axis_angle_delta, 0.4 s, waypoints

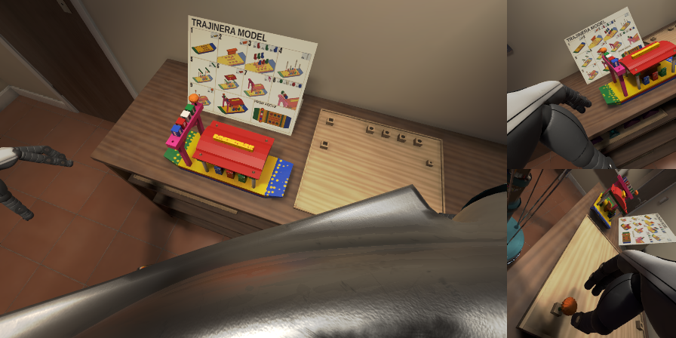R 49 -541 93, 14 -10 -99, 74 68 3, 39, tips 15 20 125, 21 74 126, 4 74 126. L 375 326 263, -16 -25 -96, -84 54 0, 96, tips 15 12 123, 21 -106 124, 4 -106 125. Base. Head -17 63. Camera 87 -19 681, 43 -13 -89, -30 -96 0

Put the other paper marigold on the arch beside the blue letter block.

right position: 0.0 0.0 -3.9; rotation: -0.84 0.48 -0.25 0.3; gripper: 4.0; thumb: 0.0 0.0 0.0; index: 0.0 0.0 0.0; middle: 0.0 0.0 0.0
left rotation: -0.55 -0.28 0.78 0.1
base: 0.0 0.0 0.0
head: 0.1 -0.2
